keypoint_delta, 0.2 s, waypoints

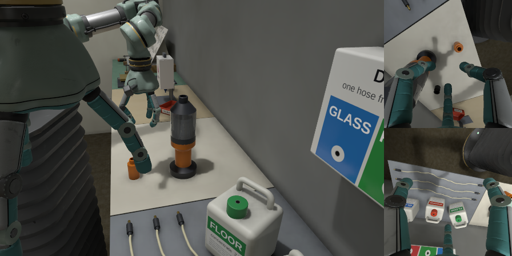R -127 166 212, 0 100 0, 7 0 100, 142, tips 0 -82 147, 71 41 147, -71 41 147. L -136 321 709, 1 100 0, -95 1 -31, 55, tips 0 34 147, 31 -18 147, -31 -18 147. Base. Camera 526, 1 44 90, 100 -2 0

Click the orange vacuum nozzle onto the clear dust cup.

R500500500499500500499500500 L471557494506500502493501498t500499500i498501500m502501500 B500500500
